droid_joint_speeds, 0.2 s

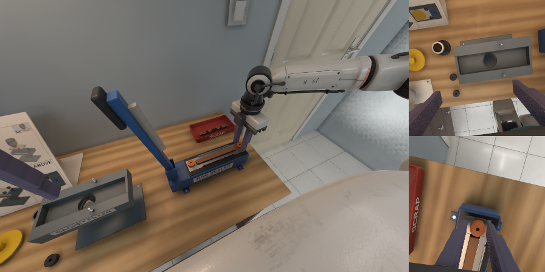R joints 111 64 -119 114 -86 77 134, 407 -306 94, 0 0 -100, -100 -7 0, 35. L joints 117 61 -88 122 115 -104 65, 340 250 272, 0 0 -100, 0 -100 0, 128. Torso joints 329. Base. Head -24 47. Camera 143 -32 518, 62 -28 -73, -41 -91 0

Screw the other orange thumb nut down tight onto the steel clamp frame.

[0.06, -0.01, -0.07, 0.03, -0.02, -0.05, -2.03, 0.73, 0.00, 0.00, 0.00, 0.00, 0.00, 0.00, 0.00, 0.00, 0.001, 0.000, 0.000, 0.00, 0.00, 0.00]
